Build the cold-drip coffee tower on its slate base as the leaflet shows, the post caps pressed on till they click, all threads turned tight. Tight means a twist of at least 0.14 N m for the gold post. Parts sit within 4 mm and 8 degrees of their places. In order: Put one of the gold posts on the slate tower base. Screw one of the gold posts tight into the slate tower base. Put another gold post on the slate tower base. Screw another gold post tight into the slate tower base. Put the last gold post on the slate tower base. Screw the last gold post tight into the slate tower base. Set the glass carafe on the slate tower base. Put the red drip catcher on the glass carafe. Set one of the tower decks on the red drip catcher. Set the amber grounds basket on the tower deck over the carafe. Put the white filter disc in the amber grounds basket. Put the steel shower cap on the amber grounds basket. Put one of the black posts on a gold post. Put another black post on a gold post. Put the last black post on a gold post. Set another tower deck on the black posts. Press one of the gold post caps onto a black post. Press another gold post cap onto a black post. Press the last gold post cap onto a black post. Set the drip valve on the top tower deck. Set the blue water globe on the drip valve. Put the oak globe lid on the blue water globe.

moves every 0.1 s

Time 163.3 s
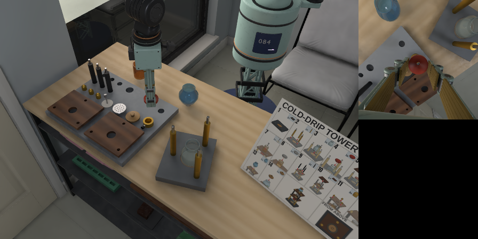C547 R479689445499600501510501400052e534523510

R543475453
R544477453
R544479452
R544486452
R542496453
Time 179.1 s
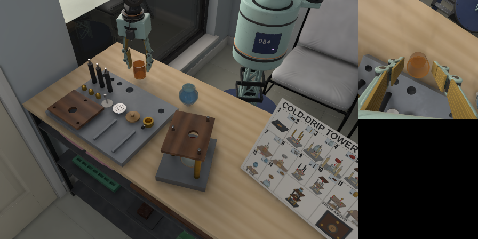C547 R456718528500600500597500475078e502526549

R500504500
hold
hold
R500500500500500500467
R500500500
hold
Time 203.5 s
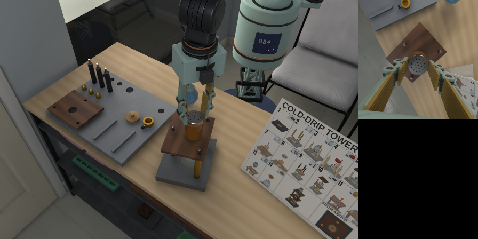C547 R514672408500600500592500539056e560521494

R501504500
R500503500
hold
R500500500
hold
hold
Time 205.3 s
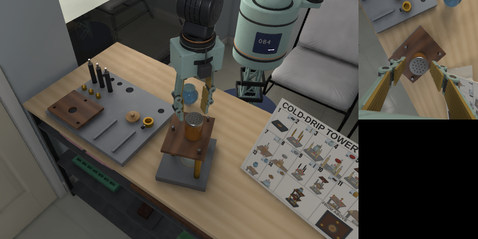C547 R512667411499600500592501539070e560519497

R467489534
R459502542
R455512547
R455514548
R455513548
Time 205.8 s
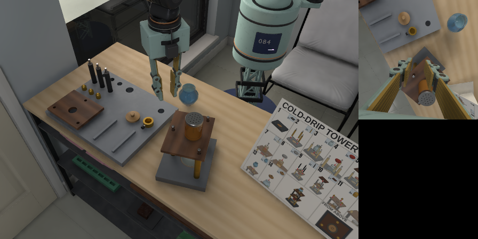C547 R490670433500600499592500539036e548515509

R455513547
R455514547
R455514547
R455514547
R455514548
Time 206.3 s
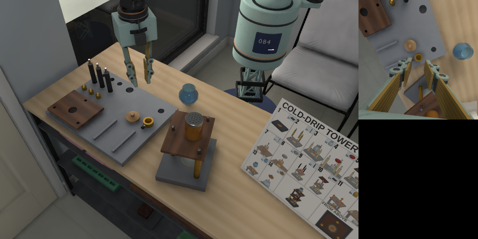C547 R466677457501600499592500539036e533516520

R455513548
R455513547
R455513547
R455514547
R455514547
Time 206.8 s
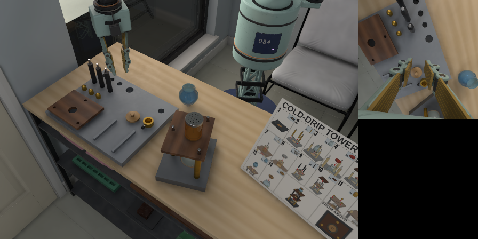C547 R442684482501600499592499539036e517521531

R457514545
R463515539
R470514531
R479510521
R487507512
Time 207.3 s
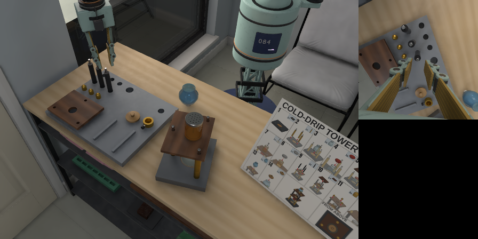C547 R426690498501600499592499539036e504528541

R494503505
hold
hold
R501500499
hold
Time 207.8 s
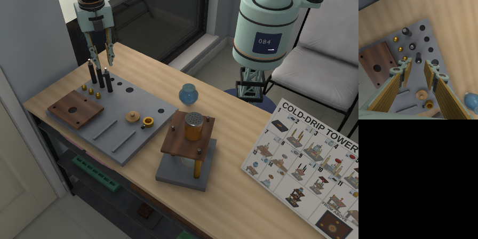C547 R426691499500600500592500539036e504528541

hold
R500507500
R501515500
R500527500
R500534500
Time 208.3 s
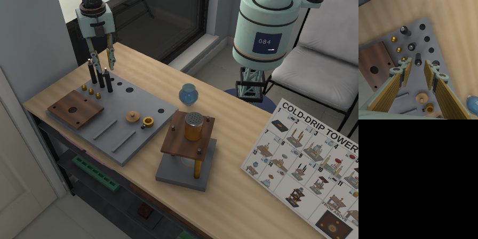C547 R426698499500600500592500539036e502531540

R500535500
R500529500
R500519500
R500512500
R500506500
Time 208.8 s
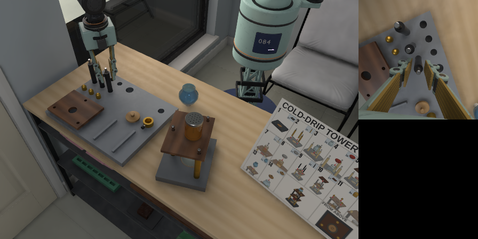C547 R426710499500600500592500539036e497539537

hold
hold
R500499500500500500465
hold
hold
hold
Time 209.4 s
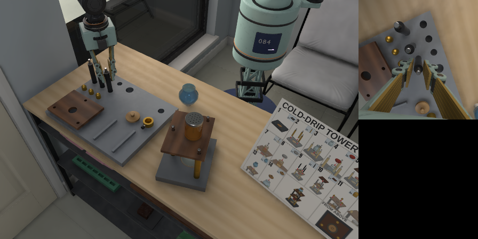C547 R426710499500600500592500539021e497539537

hold
hold
hold
hold
R500493500
R501483499
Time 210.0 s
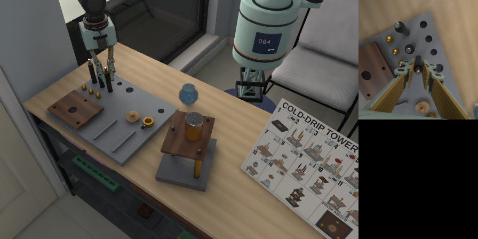C547 R426709499500600500592500539021e497539537

R503465497
R507453492
R518451478
R529459465
R536469455
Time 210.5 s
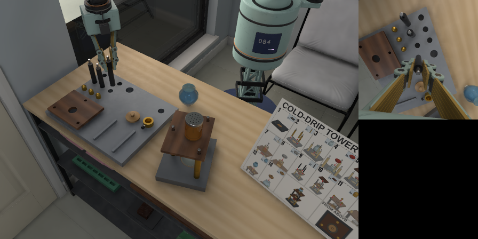C547 R434687489499600500592501539021e509525537

R539472452
R539473452
R540474452
R539473452
R539474452499500498500
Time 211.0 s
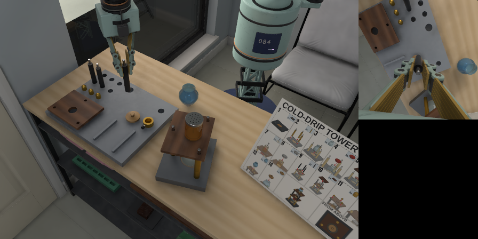C547 R455673464498600501592501539021e526517526

R539474452
R539473452
R539473452
R539474452
R538474452
